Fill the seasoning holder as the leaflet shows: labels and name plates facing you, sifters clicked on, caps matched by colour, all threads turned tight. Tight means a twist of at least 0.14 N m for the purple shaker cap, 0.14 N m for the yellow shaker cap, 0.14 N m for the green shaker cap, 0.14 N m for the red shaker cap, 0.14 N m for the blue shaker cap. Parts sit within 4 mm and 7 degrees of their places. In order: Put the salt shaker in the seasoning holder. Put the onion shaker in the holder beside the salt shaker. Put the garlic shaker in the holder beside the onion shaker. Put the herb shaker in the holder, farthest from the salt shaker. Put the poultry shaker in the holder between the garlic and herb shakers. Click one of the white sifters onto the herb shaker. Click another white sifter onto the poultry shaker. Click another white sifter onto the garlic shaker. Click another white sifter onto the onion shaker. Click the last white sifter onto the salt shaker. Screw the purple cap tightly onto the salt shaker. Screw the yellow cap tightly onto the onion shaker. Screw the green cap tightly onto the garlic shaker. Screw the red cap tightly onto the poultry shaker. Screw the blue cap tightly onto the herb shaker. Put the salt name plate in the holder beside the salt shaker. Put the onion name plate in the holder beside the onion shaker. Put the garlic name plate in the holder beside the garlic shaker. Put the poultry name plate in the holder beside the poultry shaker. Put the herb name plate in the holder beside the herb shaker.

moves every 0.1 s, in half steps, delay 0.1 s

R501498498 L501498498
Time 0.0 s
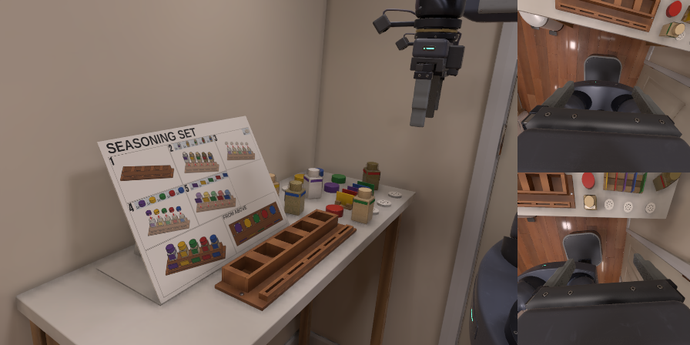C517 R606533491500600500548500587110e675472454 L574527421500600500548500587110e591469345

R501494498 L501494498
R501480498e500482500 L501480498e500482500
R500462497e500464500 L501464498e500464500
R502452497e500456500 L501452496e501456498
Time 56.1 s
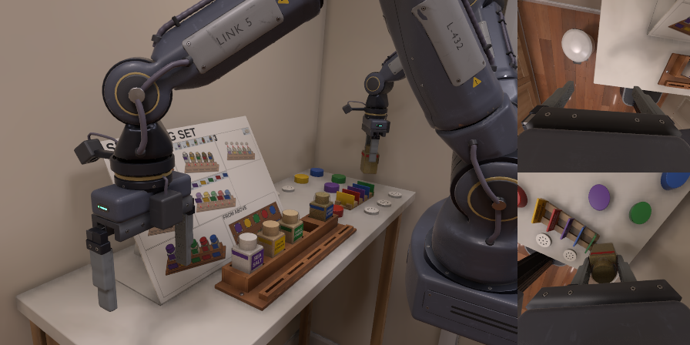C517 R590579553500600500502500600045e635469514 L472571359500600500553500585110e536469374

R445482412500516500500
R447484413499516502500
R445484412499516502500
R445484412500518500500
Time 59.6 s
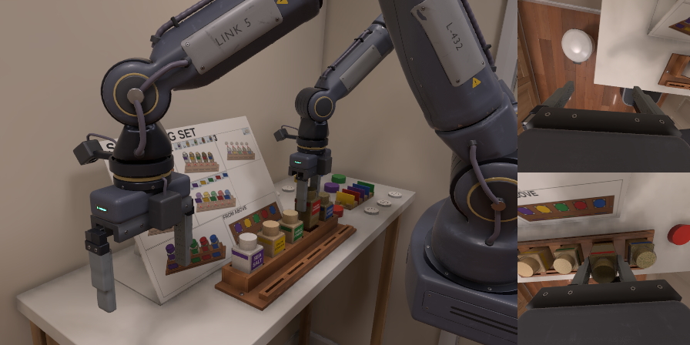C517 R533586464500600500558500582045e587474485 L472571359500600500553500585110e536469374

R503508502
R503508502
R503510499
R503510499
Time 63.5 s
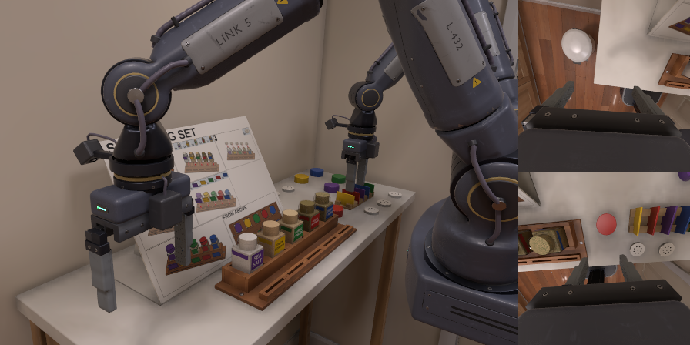C517 R569585497500600500558501582058e617464501 L472571359500600500553500585110e536469374

R569542562
R555546548
R534544529
R517530514
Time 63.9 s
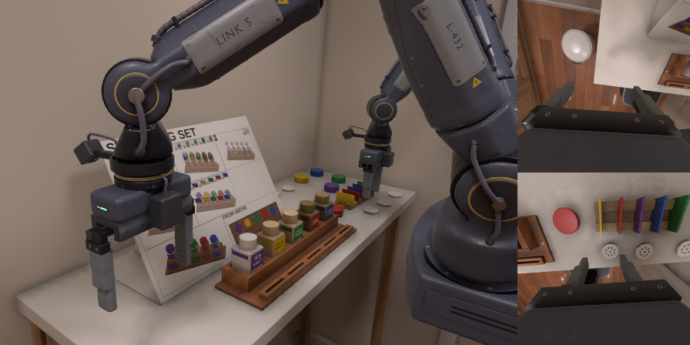C517 R583594510500600499558501581058e620466507 L472571359500600500553500585110e536469374

R505514503
hold
R501500498
hold
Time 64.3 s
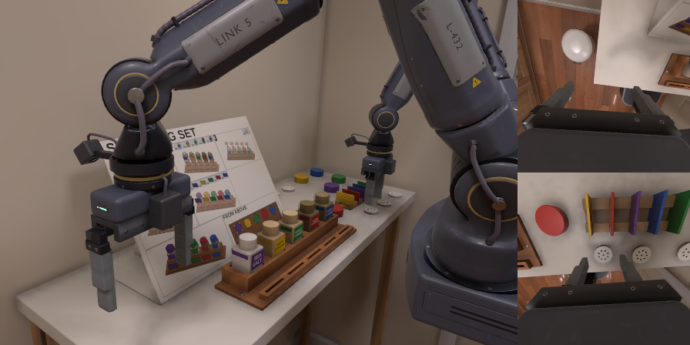C517 R585599512500600500558500582058e617469509 L472571359500600500553500585110e536469374

hold
hold
R503518499
R503534499
R500538500
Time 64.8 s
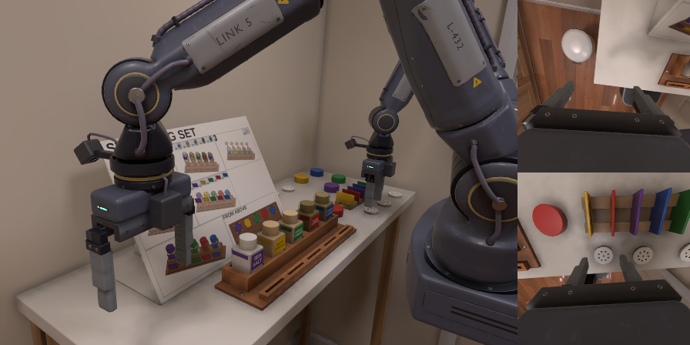C517 R585602512500600500558500582058e615469509 L472571359500600500553500585110e536469374

R501532498
R503518499
hold
hold
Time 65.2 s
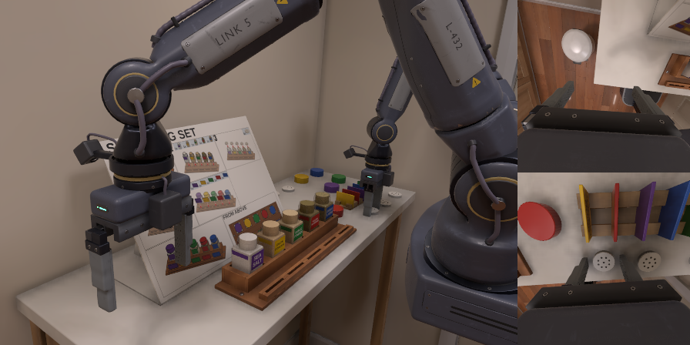C517 R585607512500600500558500582058e608473511 L472571359500600500553500585110e536469374

R503498499500500500460
R503498499500500500460
R503500499500500500460
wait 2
R500498500500500500460
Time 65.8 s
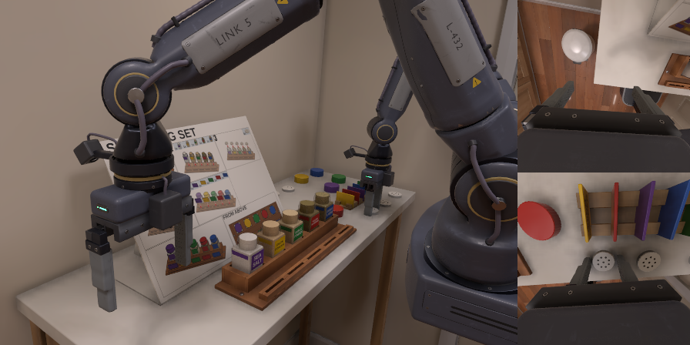C517 R585607512500600500558500582042e608474511 L472571359500600500553500585110e536469374

R500498500500500500490
R503498499500500500490
R503500499500500500490
hold
hold
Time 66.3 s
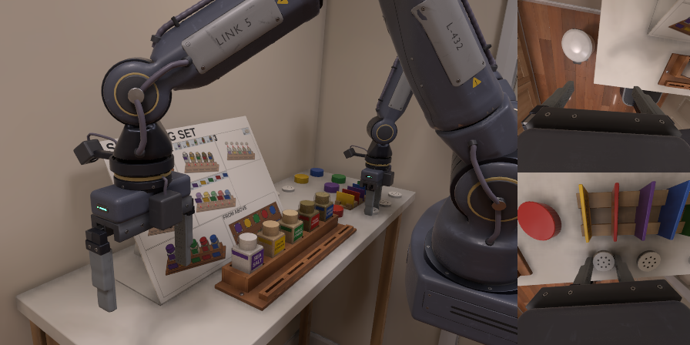C517 R585607512500600500558500582040e608473511 L472571359500600500553500585110e536469374

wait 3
R493466493e530482494
R480434482e555464481
R462420466
R445426452500500500500
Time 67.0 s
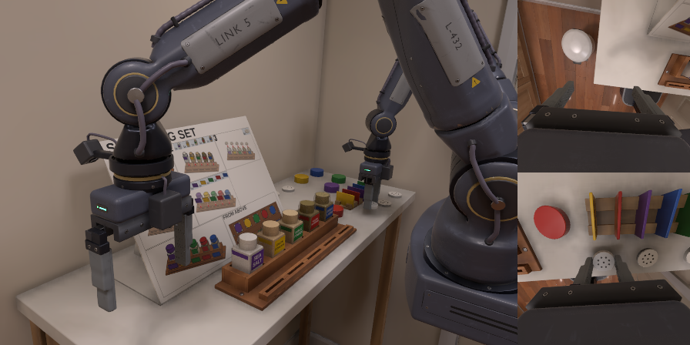C517 R583600510500600500558500581040e614469509 L472571359500600500553500585110e536469374

R432434444
R423442438
R420448436
R423456435
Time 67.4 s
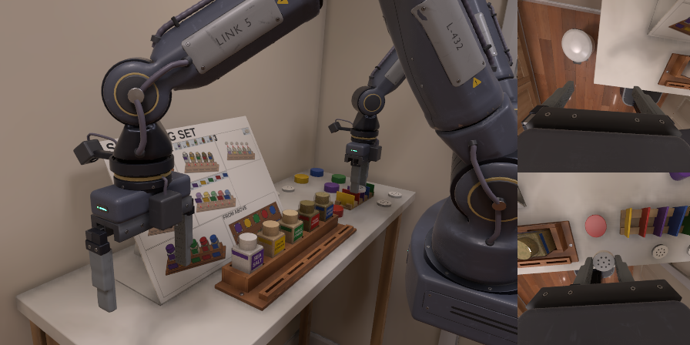C517 R568585499500600500558500581040e616464501 L472571359500600500553500585110e536469374

R419460433
R422470437
R435492446
R454516461
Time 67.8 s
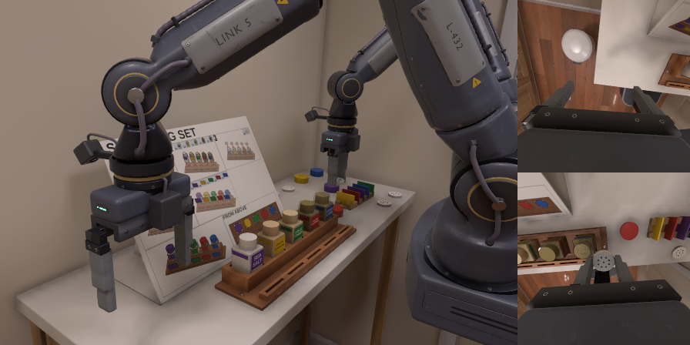C517 R551577485501600500558500581040e607465495 L472571359500600500553500585110e536469374

R475520479
R493514496
R502508501
R503506502
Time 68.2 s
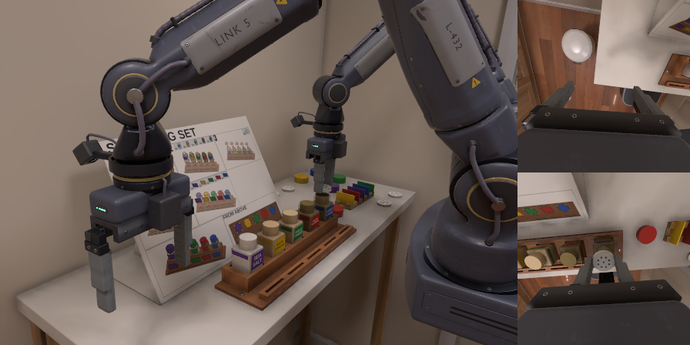C517 R544580479500600500558500581040e599468492 L472571359500600500553500585110e536469374

hold
hold
hold
R504500501
R504502501
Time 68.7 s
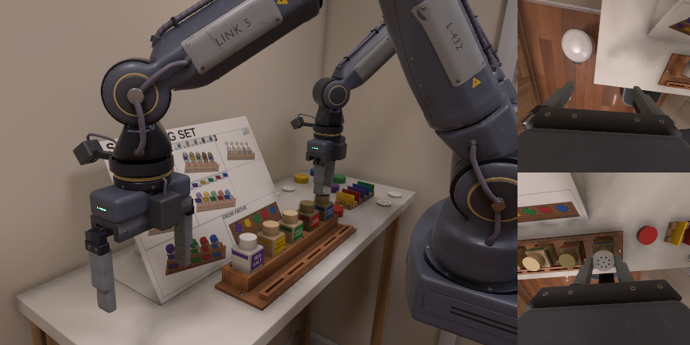C517 R544581479500600500558500581040e599468493 L472571359500600500553500585110e536469374

R504506501
R503510499
R502510501
R502510501
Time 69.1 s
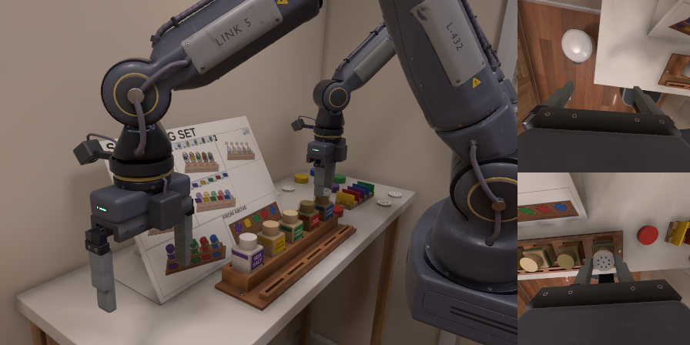C517 R544583479500600500558500581040e598469492 L472571359500600500553500585110e536469374

R504510501
R504510501
R503514499
R504518501
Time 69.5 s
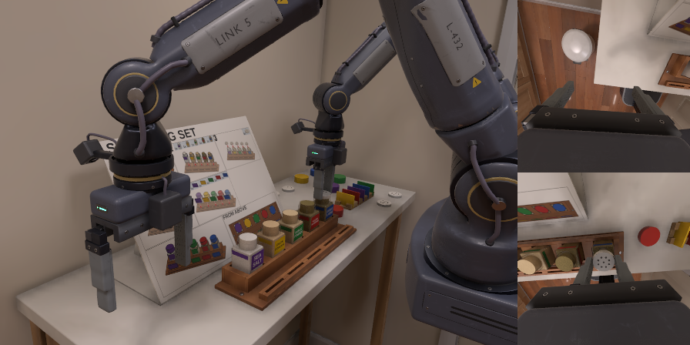C517 R544584479500600500558500581040e597469492 L472571358500600500553500585110e536469374

R504522501
R504522501
R502500501500500500500
hold
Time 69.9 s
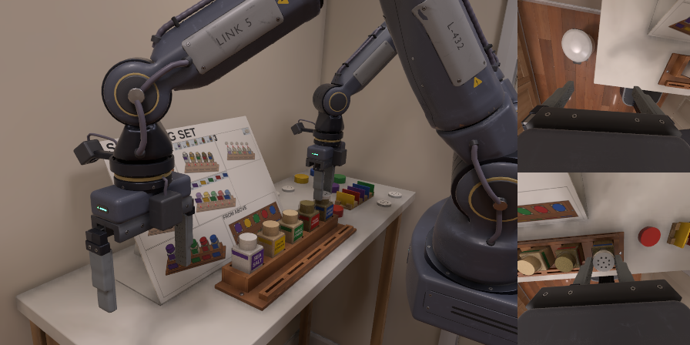C517 R544585479500600500558500582040e596469492 L472571358500600500553500585110e535469375

R503500499
hold
hold
hold
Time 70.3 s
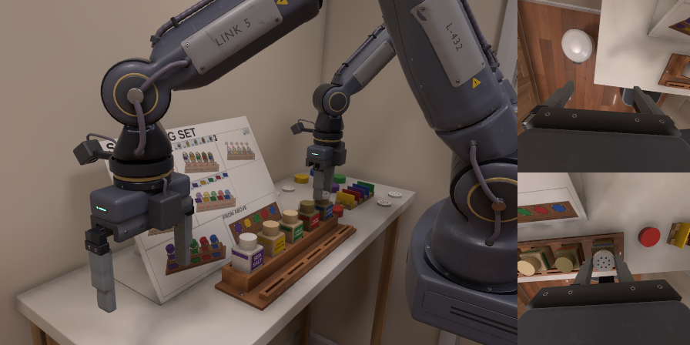C517 R544585479500600500558500581040e597469492 L472571359500600500553500585110e536469374

R504500501498500499520
hold
hold
hold
R503498499
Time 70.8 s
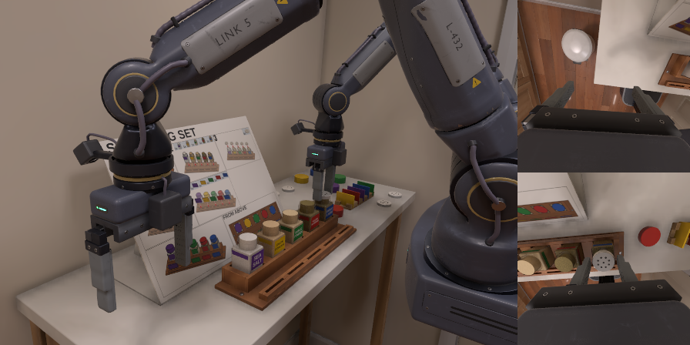C517 R544585479500600500558500582056e597469493 L472571359500600500553500585110e536469374

hold
R501490503
R496462514
R488446533500498500500
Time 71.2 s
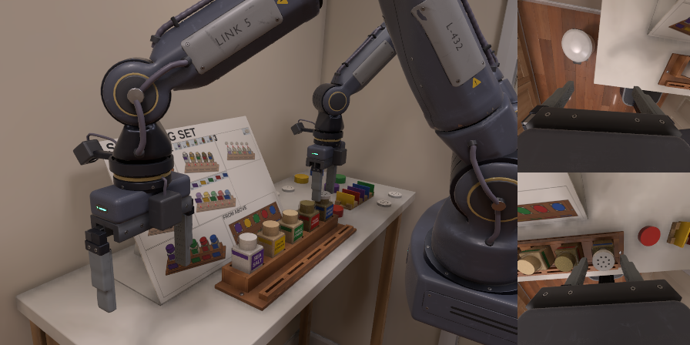C517 R544584479500600500558500581060e597469493 L472571359500600500553500585110e536469374

R473464564500494500500
R462494588500488500500
R458516597500484500500
R458528597502482501500
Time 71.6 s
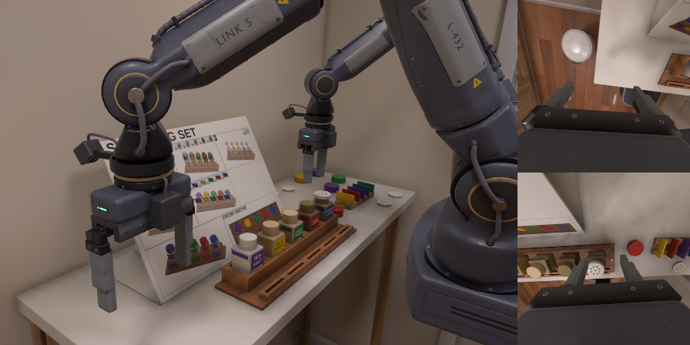C517 R538577492500600500554500584060e599470498 L472571358500600500553500585110e536469374

R458532597502480501500
R459532595500478500500
R458532597499478502500
R458534597501480503500
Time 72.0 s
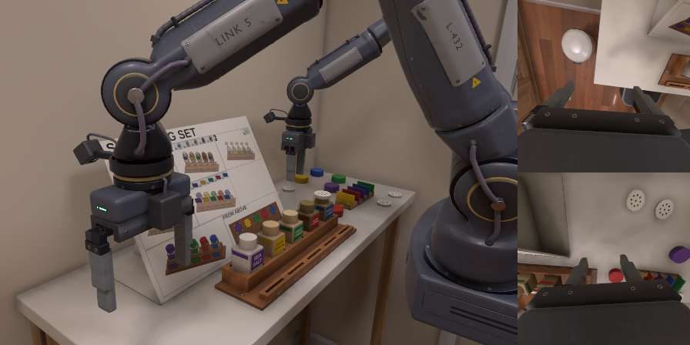C517 R528584513501600500541500591060e593481507 L472571359500600500553500585110e536469374

R458536594502484501500
R460538586502486501500
R471544567
R482544543502496501500
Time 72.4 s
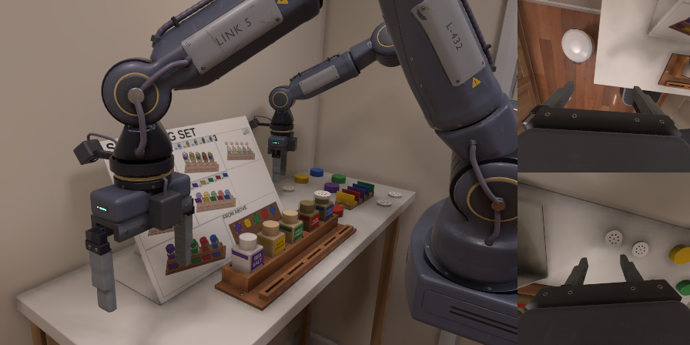C517 R519592533501600499528500596060e585496516 L472571359500600500553500585110e536469374

R492530519
R499514504
hold
R503500499
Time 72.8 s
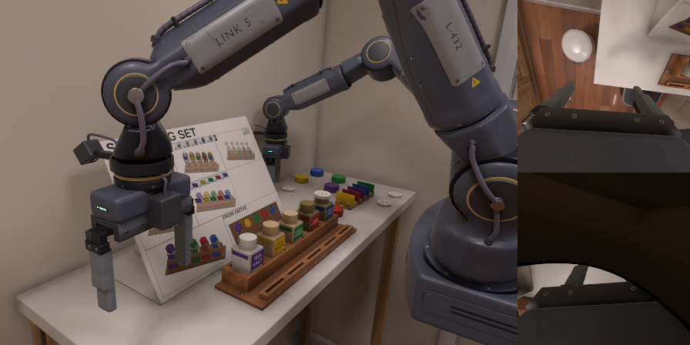C517 R516599539500600500526500596060e582503518 L472571359500600500553500585110e536469374

hold
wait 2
R502516501
R502534501
R502536501
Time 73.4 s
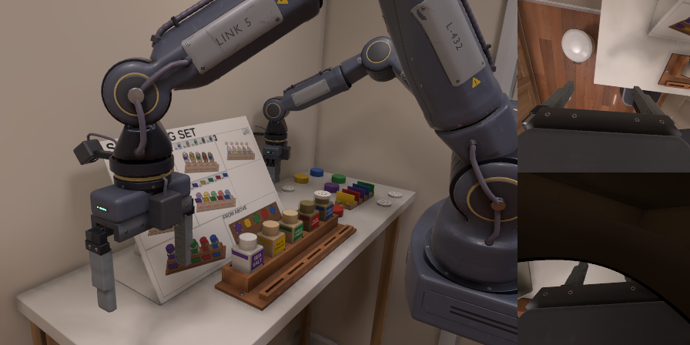C517 R516600539500600500526500596060e582504518 L472571359500600500553500585110e536469374

R501528498
R501516498
R503506499
hold
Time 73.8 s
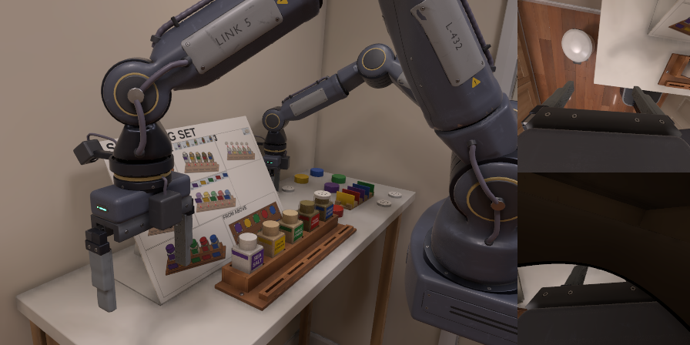C517 R516607539500600500526500596060e580508519 L472571359500600500553500585110e536469374

R503498499500500500460
R503498499500500500460
R503498499500500500460
hold
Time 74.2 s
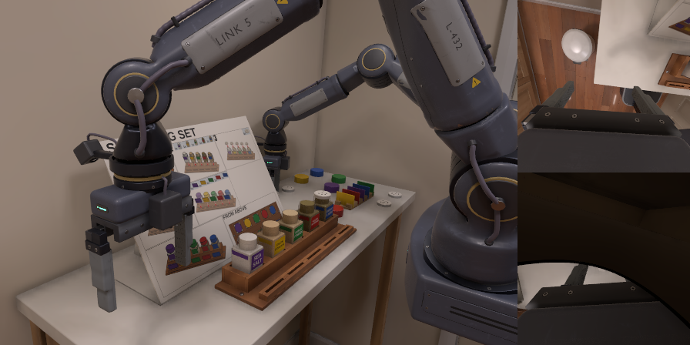C517 R516607539500600500526500596057e580508519 L472571359500600500553500585110e536469374

R502498501499500502460
R502498501499500502490
R503498499500500500490
R501498498500500500490
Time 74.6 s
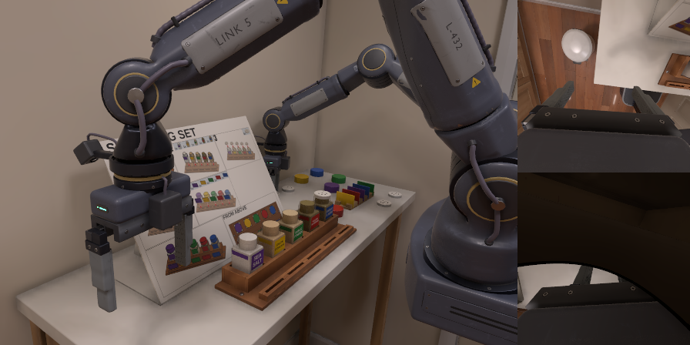C517 R516607539500600500527500596040e580508519 L472571359500600500553500585110e536469374

hold
R503500499
hold
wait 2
R506470487
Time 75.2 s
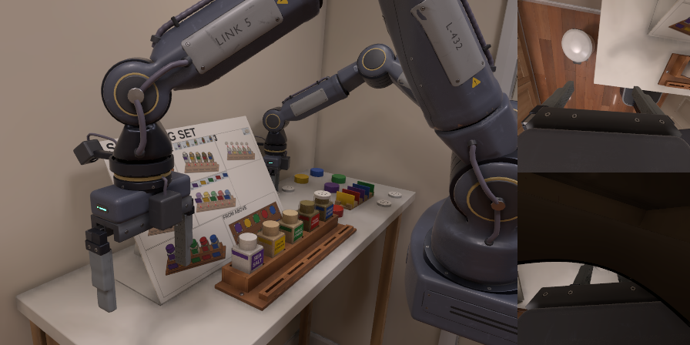C517 R516607539500600500527500596040e580508519 L472571359500600500553500585110e536469374

R509442468
R514432442
R520440422
R524446408e520438470
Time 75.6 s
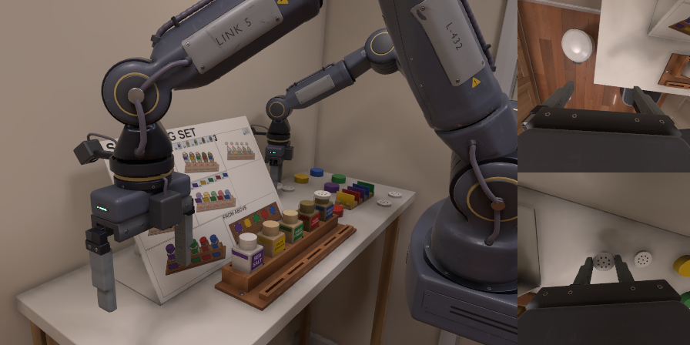C517 R518596530500600500527500596040e583499516 L472571359500600500553500585110e536469374

R524454404e518446469
R526464402
R525468399
R526470398
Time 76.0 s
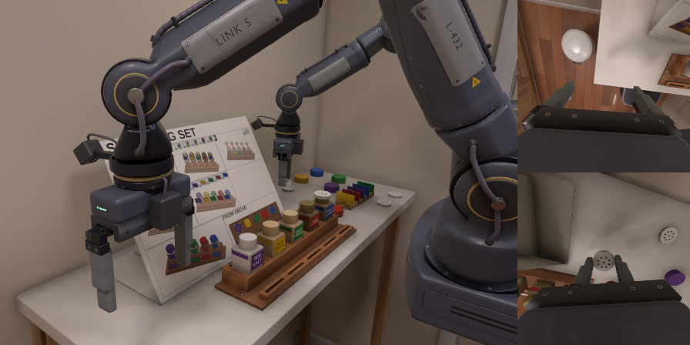C517 R523587509500600500527500596040e588485508 L472571359500600500553500585110e536469374

R526472398
R526474398
R525474399
R525478399
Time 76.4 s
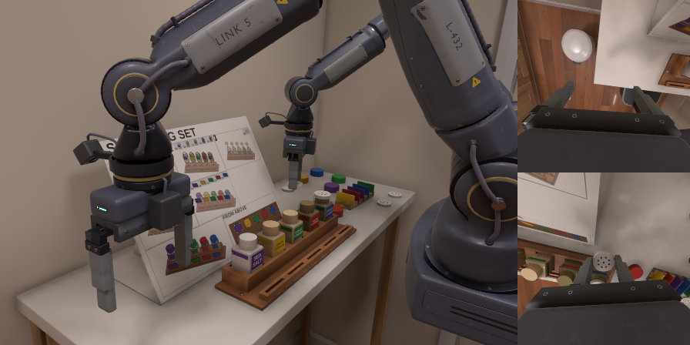C517 R528581487500600500527500596040e590477498 L472571359500600500553500585110e536469374

R525482399
R521492416
R517502437
R511510464
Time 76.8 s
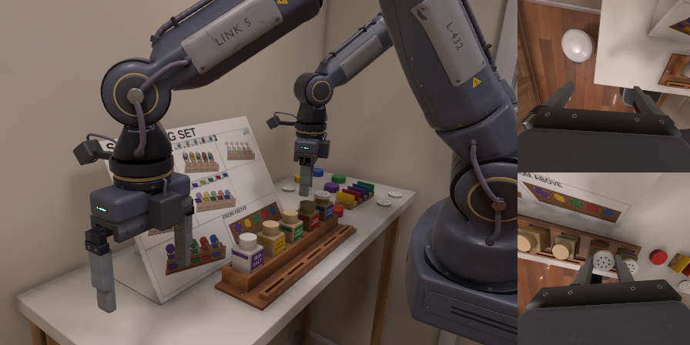C517 R532579467500600500527500596040e591472489 L472571358500600500553500585110e536469374

R505512489
R503508499
R503504502
hold
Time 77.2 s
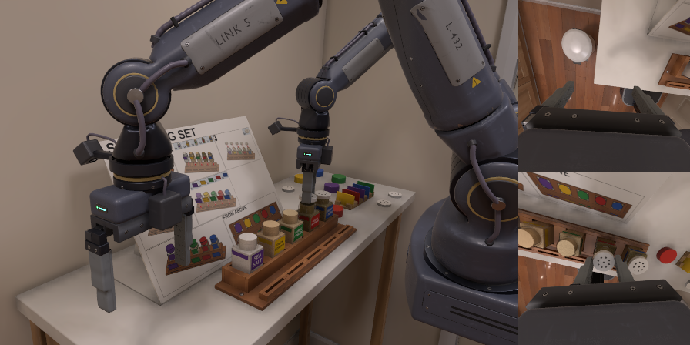C517 R533581464500600500527500596040e590472487 L472571359500600500553500585110e536469374

hold
hold
R502502501
R502504501
R502506501
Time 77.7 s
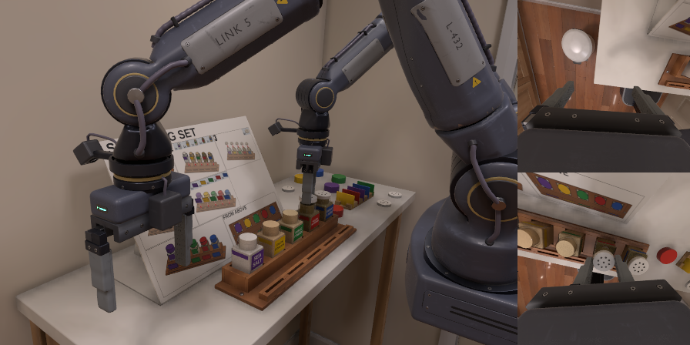C517 R533581464500600500526500596040e589472487 L472571359500600500553500585110e536469374

R503508502
R504510501
R503510499
R503510499
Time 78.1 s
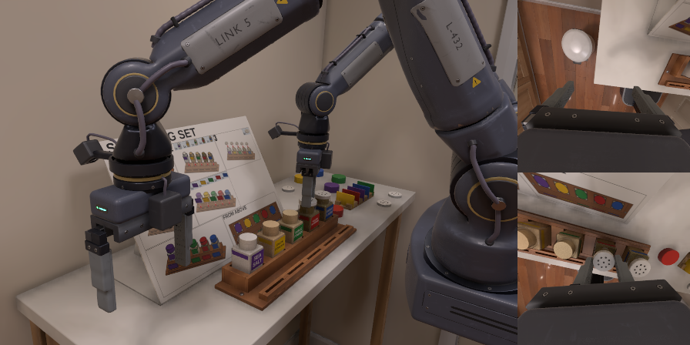C517 R533584464500600500527500596040e588473487 L472571359500600500553500585110e536469374

R502510501
R503514502
R503518502
R503522502
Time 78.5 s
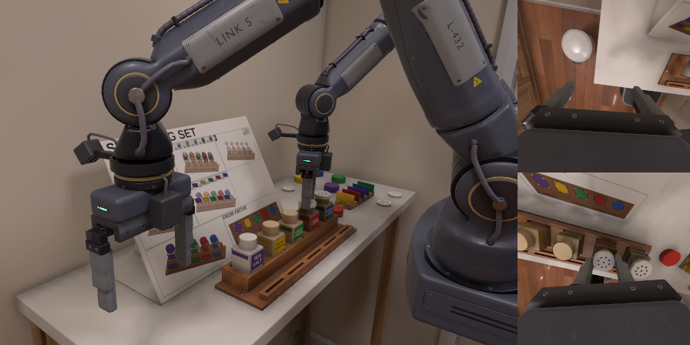C517 R533584464500600500527500596040e587473486 L472571358500600500553500585110e536469374

R504522501
hold
hold
R504506501
R503500499500500500520
